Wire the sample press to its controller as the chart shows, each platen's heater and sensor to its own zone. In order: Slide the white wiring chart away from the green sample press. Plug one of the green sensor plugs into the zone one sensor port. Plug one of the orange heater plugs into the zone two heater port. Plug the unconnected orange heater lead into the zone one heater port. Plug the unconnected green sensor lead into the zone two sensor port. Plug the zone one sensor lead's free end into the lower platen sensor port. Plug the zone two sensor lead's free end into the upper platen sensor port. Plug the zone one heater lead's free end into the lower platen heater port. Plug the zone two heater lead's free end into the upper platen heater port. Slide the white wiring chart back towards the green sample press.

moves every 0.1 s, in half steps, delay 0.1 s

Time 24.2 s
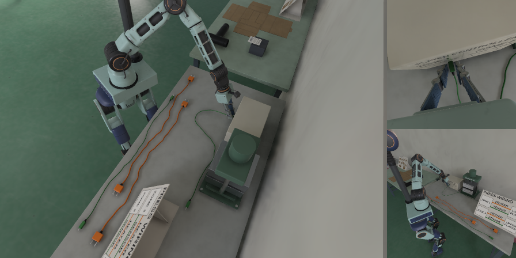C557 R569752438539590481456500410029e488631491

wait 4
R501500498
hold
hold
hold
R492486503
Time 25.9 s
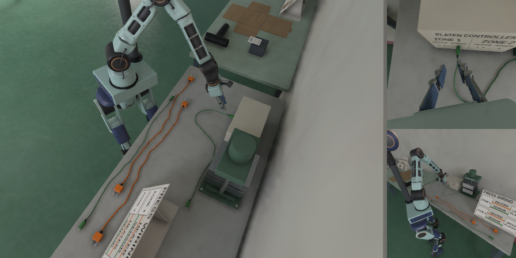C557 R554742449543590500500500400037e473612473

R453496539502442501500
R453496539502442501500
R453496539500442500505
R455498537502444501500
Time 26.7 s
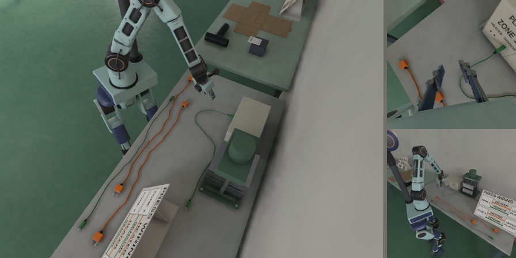C557 R534741465528591532576500435047e466607464

R472498523500466500500
R485500514502480501500
R496500505
hold
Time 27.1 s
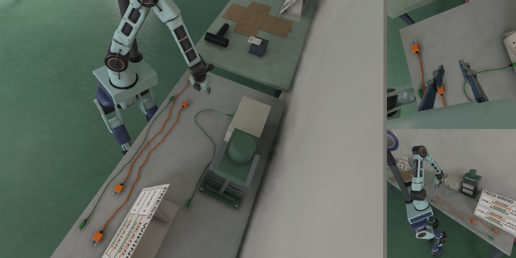C557 R529740469520590538588500453047e466607464

hold
hold
B499496501
B497490502
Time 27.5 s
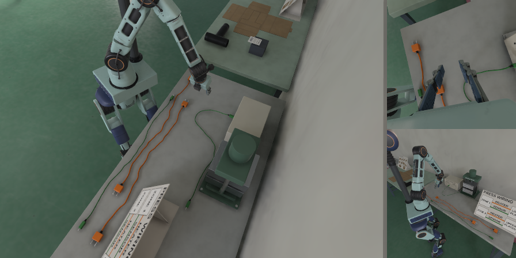C557 R529741469520591538588501453047e466607464

B495482503
B493475504
B491471505
B490468506
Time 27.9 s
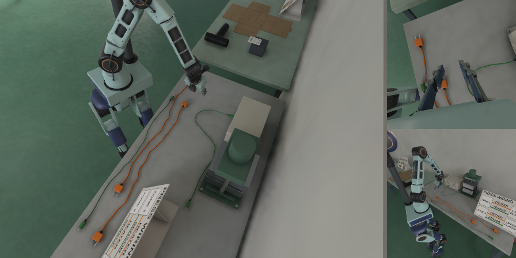C557 R519740466519590538589501454047e457607461

B491467506
B491468506
B491470505
B492475505
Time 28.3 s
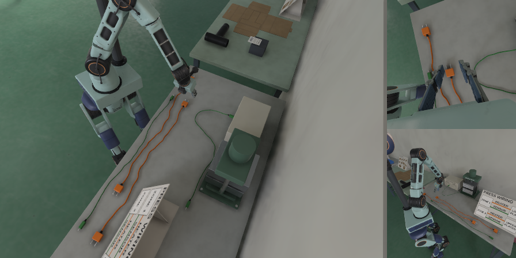C557 R506740462519590538590500455047e444607455

B495481504
B497487502
hold
hold
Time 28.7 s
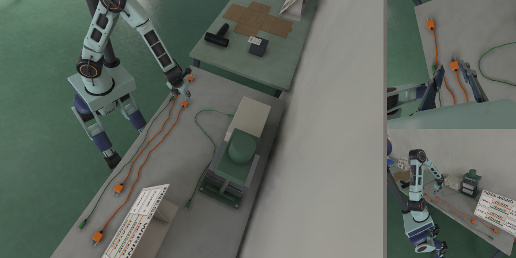C557 R500740460518590539590500456047e438607453

hold
hold
hold
hold
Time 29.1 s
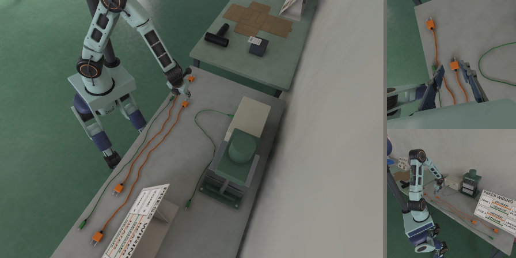C557 R500740461518590539590500456047e438607453

R501510499
R500520497
R500536494
R500544492499500499500
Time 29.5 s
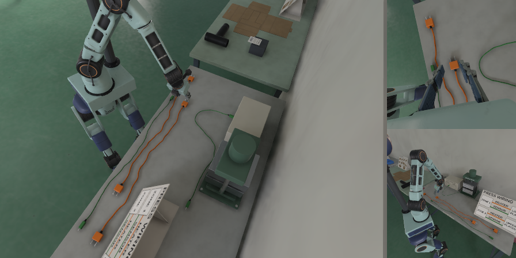C557 R500745460518590539590501456047e442609452

R500540492
R498526496
R500512497
hold
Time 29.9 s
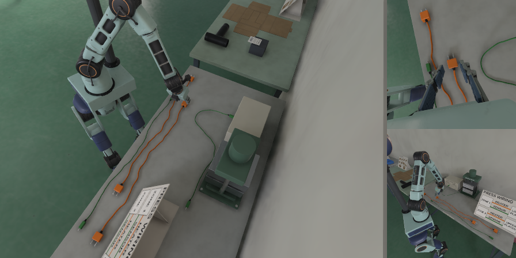C557 R500751459519591538590500456047e446612451

R500500500500498500500
hold
hold
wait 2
R503512506
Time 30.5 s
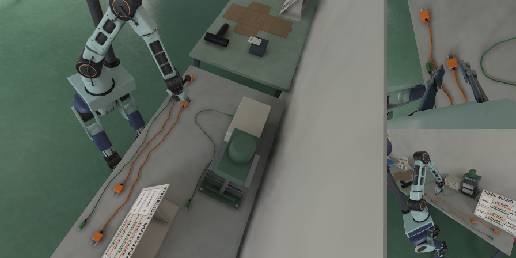C557 R500751459518591538590500457047e446612451

R506524508
R507536510
R506542508
R503538506499500499500
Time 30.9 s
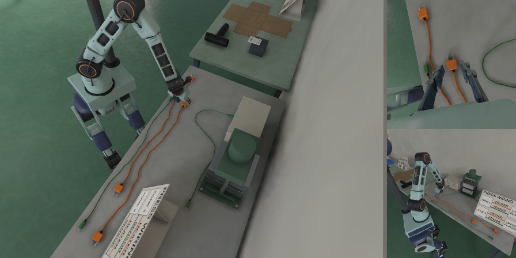C557 R502757461518591538590500457047e452617450

R502528504
R501514501
hold
hold
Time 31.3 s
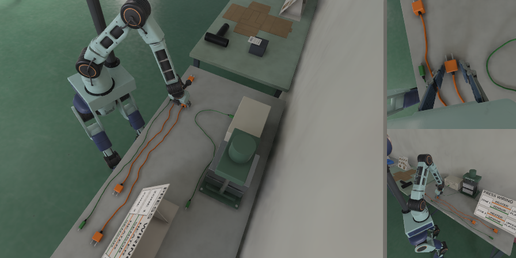C557 R502762461519591538590499457047e454619449

R499498501500500500460
R500500500500500500460
R500500500500500500460
R500500500500500500463
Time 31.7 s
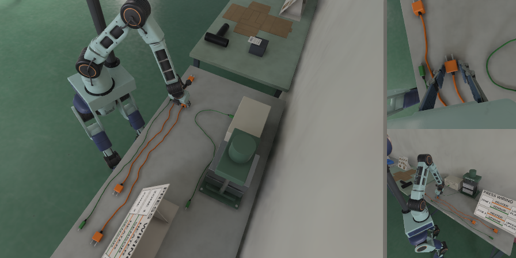C557 R502762461519591538590499457034e454619449

hold
hold
hold
hold
R500486500500510500500
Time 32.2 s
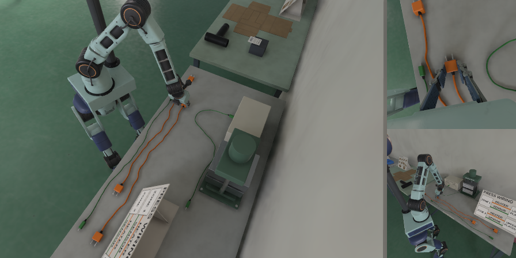C557 R502762461519591538590499457033e454619449

R503472497500522500500
R511464491500536500500
R522466485500548500500
R536476473500552500500
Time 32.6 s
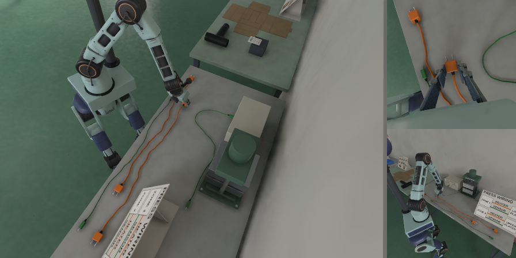C557 R504756460526591533580499440033e447613451

R547486464500552500500
R555494458500552500500
R556496457500554500500
R556496457500554500500
